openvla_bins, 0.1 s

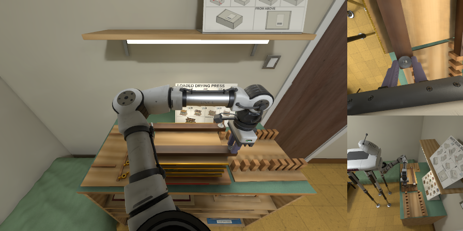R 236 125 487, 1 78 63, 2 -63 78, 29. Base. Head 0 39. Camera 613, 0 -78 -63

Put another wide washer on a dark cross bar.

128 129 129 128 128 128 52 128 128 128 128 128
